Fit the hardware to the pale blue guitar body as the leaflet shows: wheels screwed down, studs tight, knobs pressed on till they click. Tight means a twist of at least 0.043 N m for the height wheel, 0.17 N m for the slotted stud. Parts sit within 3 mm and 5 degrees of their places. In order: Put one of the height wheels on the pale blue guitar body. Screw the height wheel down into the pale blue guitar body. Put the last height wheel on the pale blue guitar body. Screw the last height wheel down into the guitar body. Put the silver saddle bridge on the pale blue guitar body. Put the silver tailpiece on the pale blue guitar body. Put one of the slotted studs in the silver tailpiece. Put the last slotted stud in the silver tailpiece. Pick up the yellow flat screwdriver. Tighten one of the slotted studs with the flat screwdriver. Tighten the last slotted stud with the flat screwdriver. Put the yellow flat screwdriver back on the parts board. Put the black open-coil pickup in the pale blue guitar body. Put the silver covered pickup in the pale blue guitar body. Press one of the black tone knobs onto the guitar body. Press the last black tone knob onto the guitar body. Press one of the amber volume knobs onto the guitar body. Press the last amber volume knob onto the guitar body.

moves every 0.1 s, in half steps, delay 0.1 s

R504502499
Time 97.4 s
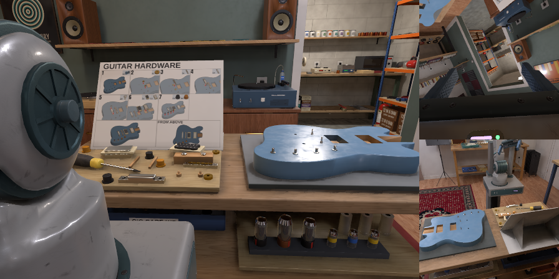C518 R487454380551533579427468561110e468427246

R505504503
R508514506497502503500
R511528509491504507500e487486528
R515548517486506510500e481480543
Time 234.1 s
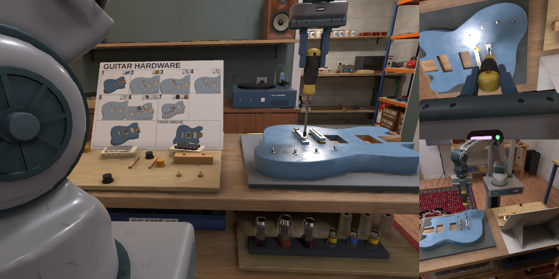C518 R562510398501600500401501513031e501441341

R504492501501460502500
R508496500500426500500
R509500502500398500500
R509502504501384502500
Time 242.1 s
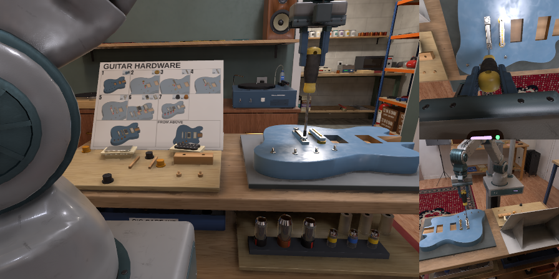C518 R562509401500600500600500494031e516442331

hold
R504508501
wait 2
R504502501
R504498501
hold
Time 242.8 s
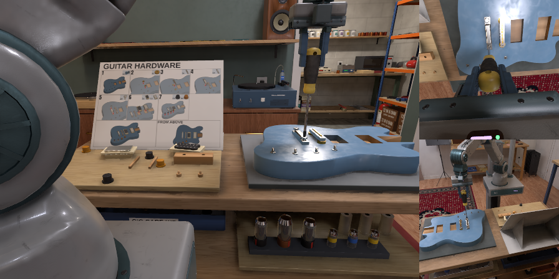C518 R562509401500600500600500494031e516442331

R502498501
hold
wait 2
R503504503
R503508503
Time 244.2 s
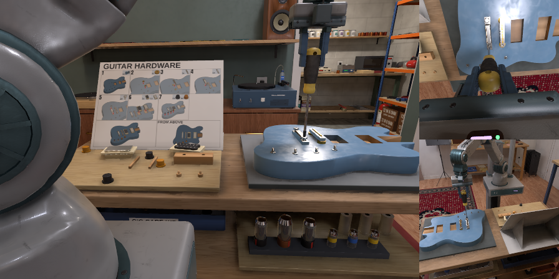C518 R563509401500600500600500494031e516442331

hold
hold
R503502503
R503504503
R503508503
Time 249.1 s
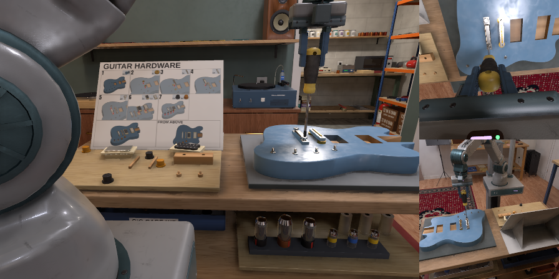C518 R562509401501600500600499492031e515441331

hold
R505504503
R504500501
hold
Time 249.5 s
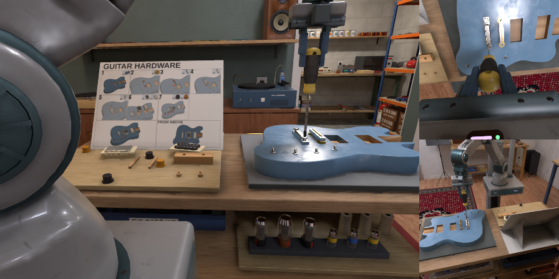C518 R562509401501600500600499492031e515441331

hold
hold
R505500503500506500500
R504502501500512500500
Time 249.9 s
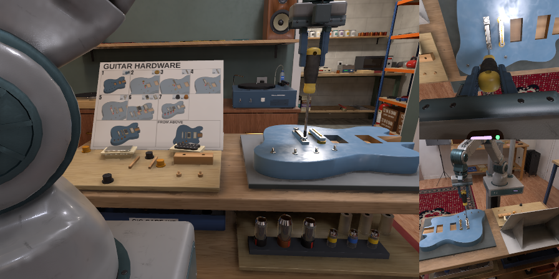C518 R562509401501600500600499492031e515441331

R502506501
R502508501
R503508503
hold
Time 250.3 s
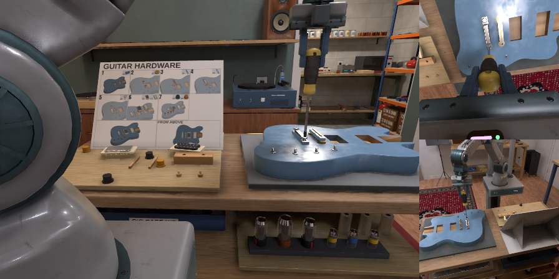C518 R563510401501600500599499487031e515441331

hold
R504504501500546500500
R506504500500592500500
R506504500500610500500
R506504498500610500500e463480502
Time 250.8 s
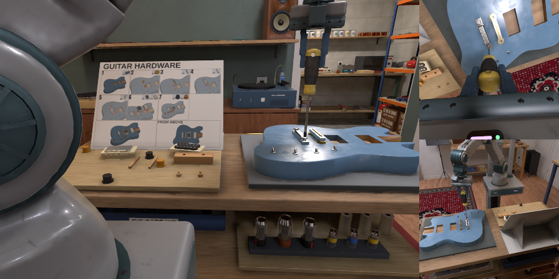C518 R563510401501600500590499456031e513441333

R505504496500610500500
R505504496500612500500
R503504497500612500500
R501504498498612501500
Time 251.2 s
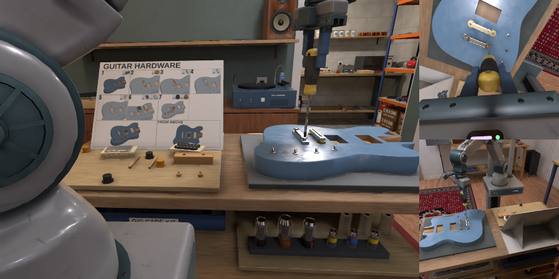C518 R563510400501600500531500405031e511441335

R501504498500610500500
R501504498500610500500
R499504498500612500500
R500504500499612502500
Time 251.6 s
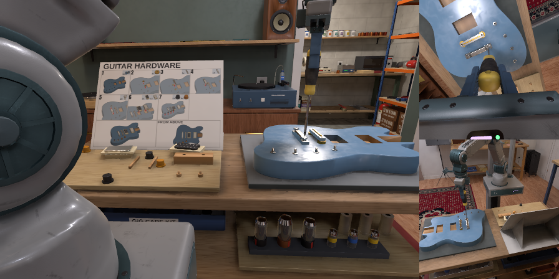C518 R563510399501600500452500412031e507441337

R498504501499610502500
R498504501498610501500
R496504501500612500500
R497504503500604500500e456478500
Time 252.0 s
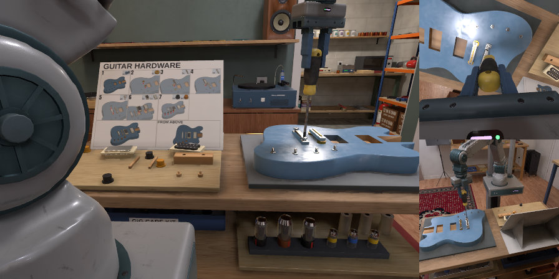C518 R562510398500600500403500474031e503441340

R499500502499562502500
R503498503499516502500
R504494501499482502500
R504494501501458502500
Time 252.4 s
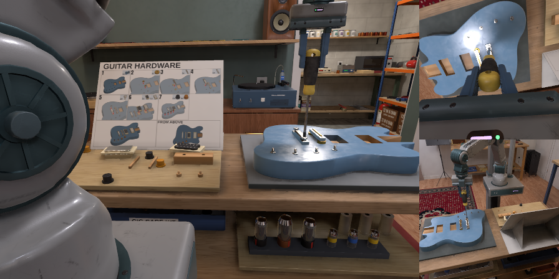C518 R562510399500600499402501521031e501441342

R506496500501426502500
R509500502500398500500
R509500504500384500500
R509502504500382500500
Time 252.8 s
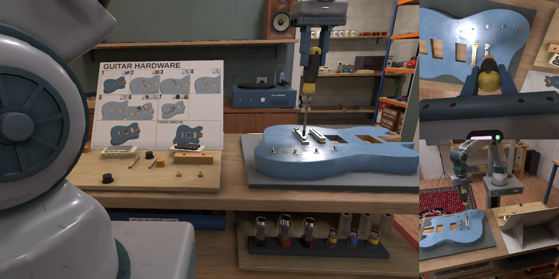C518 R562509399500600499404500471031e504441340

R509502504501382502500
R507502504501380502500
R505502505501380502500
R504500507500380500500
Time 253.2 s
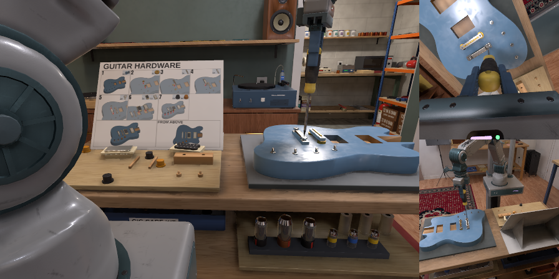C518 R563509399500600499460499408031e508441337

R504500507500380500500
R504502507500380500500
R502502508501382502500
R500502506501382502500e494480477
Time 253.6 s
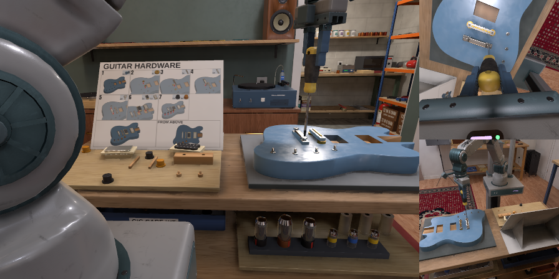C518 R563509400501600500545499411031e511441335

R499502504500380500500
R501504504500388500500
R501502504500430500500
R503502503500472500500
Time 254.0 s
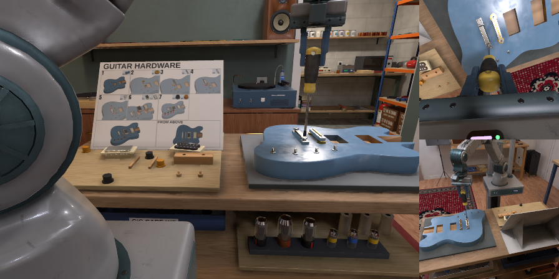C518 R563509401501600500597499475031e515441331

hold
hold
R502502501
R502504501
R502506501
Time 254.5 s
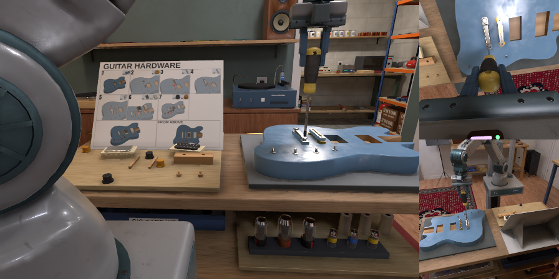C518 R563509401501600500599499487031e515441331

R504510501
hold
hold
R503508503498500501500
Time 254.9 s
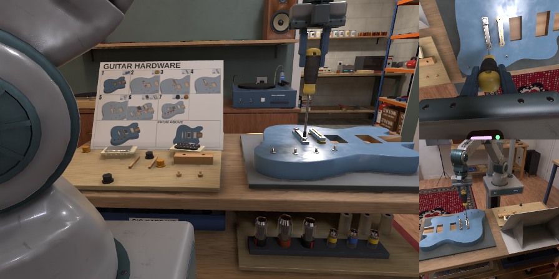C518 R562510401501600500599499487031e515441331

hold
hold
R504504501
R504498501
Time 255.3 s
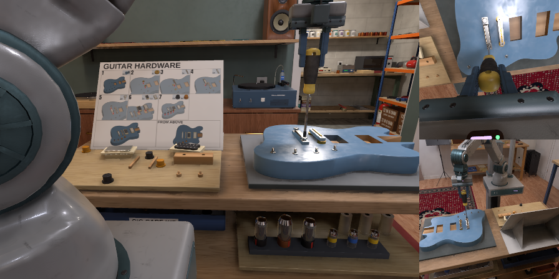C518 R562510401501600500599499487031e515441331

hold
hold
hold
hold
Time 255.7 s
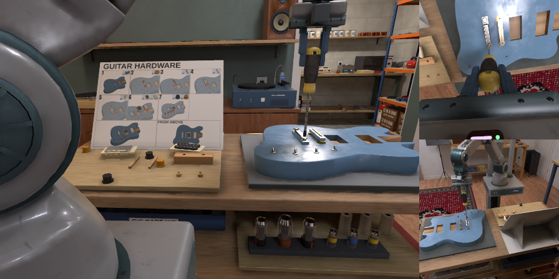C518 R562509401501600500599499487031e515441331

hold
R502504501
R505508503
R505510503
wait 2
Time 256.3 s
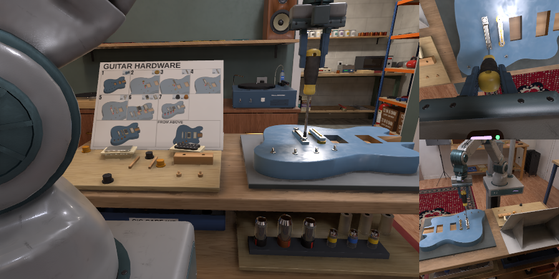C518 R563510401501600500599499487031e515442331

R504504501500546500500
R506504498500590500500
R506504498500610500500
R506504498500610500500
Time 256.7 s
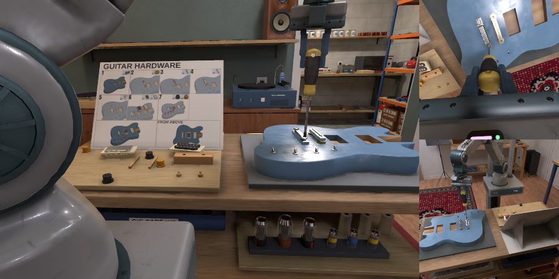C518 R563510401501600500590499457031e514441332

R506504498498610501500
R505504496498612501500
R503504497500612500500
R501504496500612500500
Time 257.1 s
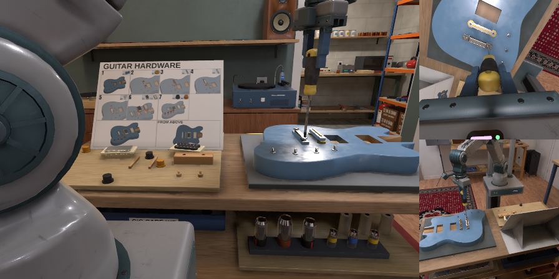C518 R563510400501600500531499405031e510441335

R501504498498610501500e458478499
R499504498498610501500
R499504498499612502500
R499504498500612500500
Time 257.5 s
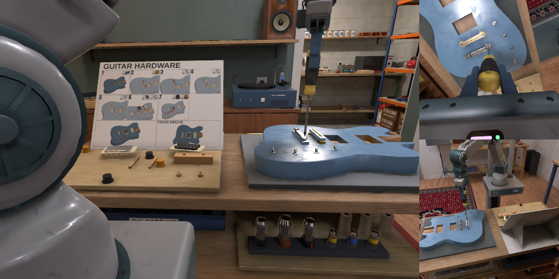C518 R563510399501600500452500412031e507440337

R498504501498610501500
R498504501499610502500
R498504501501612502500
R497504503500604500500
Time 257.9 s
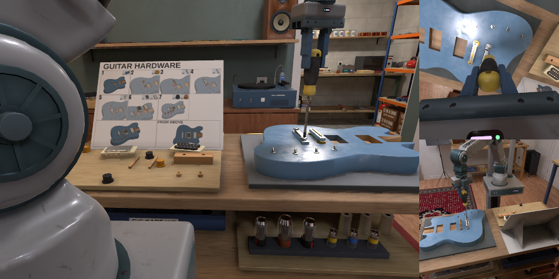C518 R562510398500600500403500474031e503441340

R499500504498562501500
R501498504499516502500
R504494501501482502500
R504494499501460502500
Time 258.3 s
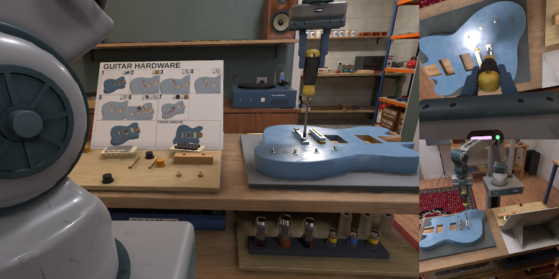C518 R562510399501600499402501521031e501441342

R506496500501426502500
R509500502501398502500
R511500501500384500500
R507502504500380500500
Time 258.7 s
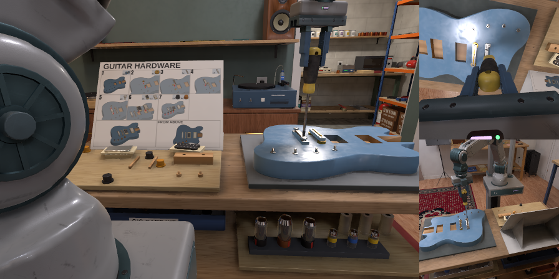C518 R562509398500600500404500471031e503440340

R508502506500380500500
R508502506500382500500e495480474
R508500506501382502500
R506500507501380502500
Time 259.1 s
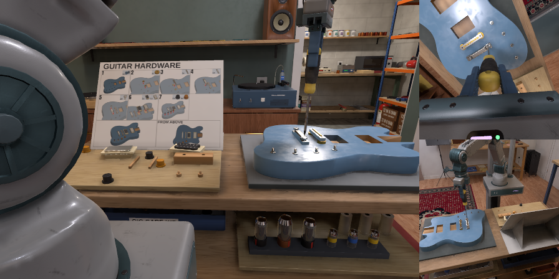C518 R563509399500600500460500408031e507441337

R504502507500380500500
R502502508500380500500
R502502506498380501500
R502502506498380501500
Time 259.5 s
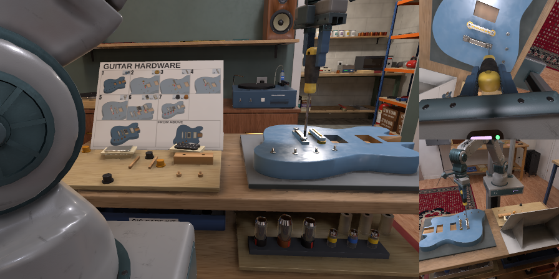C518 R563509400500600500545500411031e511441334

R500504506501382502500
R499502504501390502500
R501502502500428500500
R502502501500472500500
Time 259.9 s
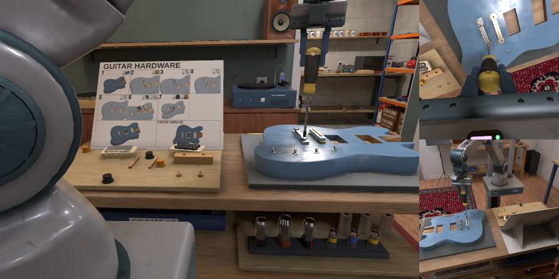C518 R563509401500600500597500474031e514442332

hold
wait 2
R503502503
R503506503
R503510503
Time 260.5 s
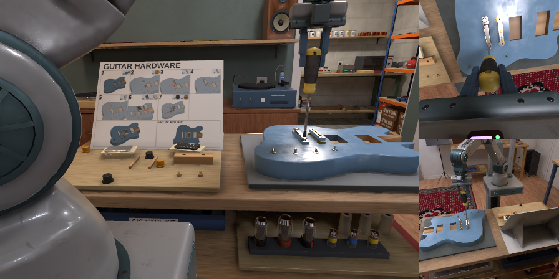C518 R562509401501600500599499486031e515442332

hold
R504508501
hold
hold
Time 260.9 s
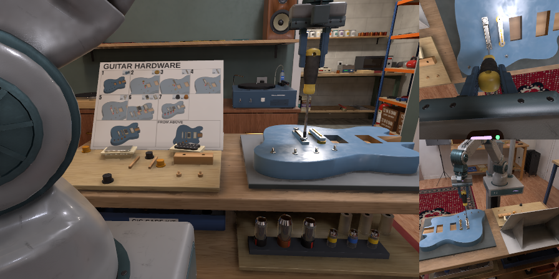C518 R562510401501600500599499486031e515442332

R502504501
R502498501
hold
hold
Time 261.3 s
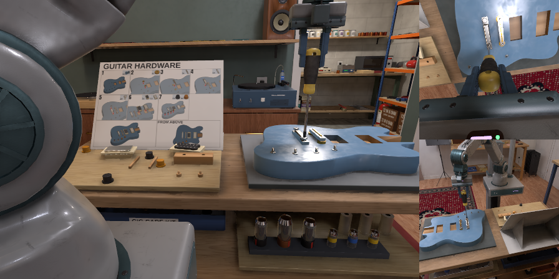C518 R562509401501600500599499486031e515441332

hold
R505502503
R505504503
R505506503
R504510501
hold
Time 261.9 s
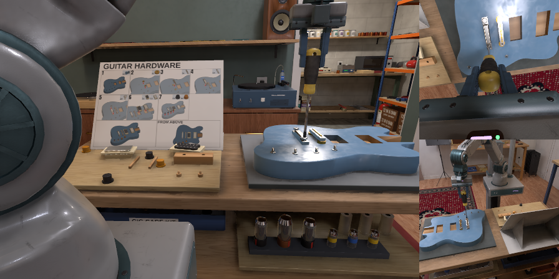C518 R563510401500600500599499486031e515442332

hold
hold
R503504503
R503498503
hold
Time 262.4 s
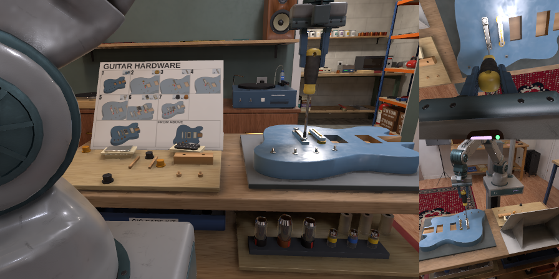C518 R563510401501600500599499486031e515442332

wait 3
R504502501
hold
R504506501
R502510501
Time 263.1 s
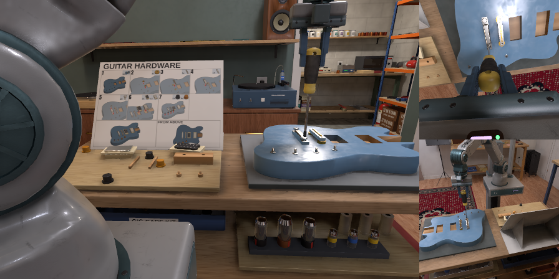C518 R563509401501600500599499486031e515442332

hold
hold
hold
R506504500500544500500
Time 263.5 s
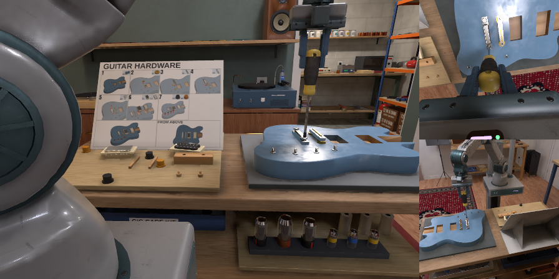C518 R563510401501600500599499486031e515442332

R506504500500590500500
R506504498500610500500
R506504498498610501500e461478503
R506504498498610501500
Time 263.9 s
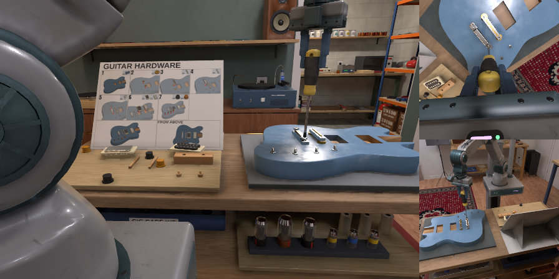C518 R563510400501600500573499432031e513441333

R505504496498612501500
R503504497500612500500
R501504496500612500500
R501504498498610501500
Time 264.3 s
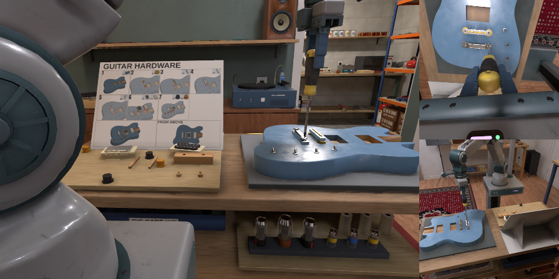C518 R563510399501600500501500400031e510441336

R501504498498610501500
R499504498498612501500
R499504498500612500500
R498504499498612501500
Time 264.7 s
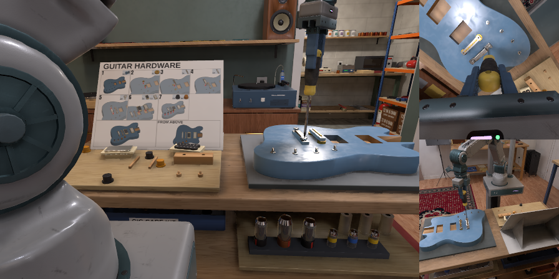C518 R563510399501600500428500431031e506441338

R498504501498610501500
R498504501499610502500e457480502
R499504502501604502500
R499500502499562502500
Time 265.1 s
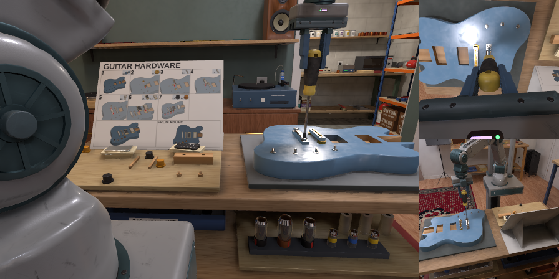C518 R562510398500600500400500504031e502441341

R501498504498516501500
R502494501499482502500
R504494499501460502500
R508498500501426502500
